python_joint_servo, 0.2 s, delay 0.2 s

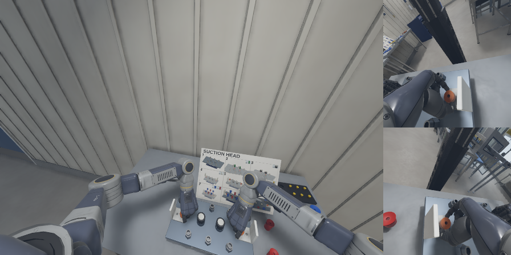R joints 31 60 -91 72 91 -95 -105, 392 -125 99, 0 -13 -99, -86 50 -7, 19, tips 15 24 124, 15 70 125, 7 45 63, -10 43 56, -22 42 51. L joints 32 59 -91 72 91 -96 -107, 390 133 99, 0 12 -99, 87 48 6, 19, tips 15 -23 125, 15 -70 125, 6 -45 63, -10 -43 56, -22 -42 51. Torso joints 734. Base. Camera 122 22 767, 82 21 -54, 25 -97 0
right.servo_j([0.539, 1.039, -1.585, 1.257, 1.589, -1.664, -1.829])
right.gripper.move(0.019)
right.move_thumb(0.015, 0.024, 0.124)
right.move_index(0.015, 0.070, 0.125)
right.move_middle(0.007, 0.045, 0.063)
right.move_ring(-0.010, 0.043, 0.056)
right.move_little(-0.022, 0.042, 0.051)
left.servo_j([0.560, 1.036, -1.589, 1.261, 1.585, -1.681, -1.865])
left.gripper.move(0.019)
left.move_thumb(0.015, -0.023, 0.125)
left.move_index(0.015, -0.070, 0.125)
left.move_middle(0.006, -0.045, 0.063)
left.move_ring(-0.010, -0.043, 0.056)
left.move_little(-0.022, -0.042, 0.051)
torso.move(0.734)
base.move(0.000, 0.000, 0.000)

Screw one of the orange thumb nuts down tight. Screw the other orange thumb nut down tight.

right.servo_j([0.288, 1.148, -1.713, 1.124, 1.613, -1.830, -2.299])
right.gripper.move(0.020)
right.move_thumb(0.015, 0.023, 0.124)
right.move_index(0.016, 0.071, 0.125)
right.move_middle(0.007, 0.043, 0.073)
right.move_ring(-0.010, 0.041, 0.063)
right.move_little(-0.022, 0.040, 0.055)
left.servo_j([0.859, 0.925, -1.602, 1.523, 1.429, -1.416, -1.290])
left.gripper.move(0.020)
left.move_thumb(0.015, -0.022, 0.125)
left.move_index(0.015, -0.071, 0.125)
left.move_middle(0.006, -0.044, 0.069)
left.move_ring(-0.010, -0.042, 0.060)
left.move_little(-0.022, -0.041, 0.053)
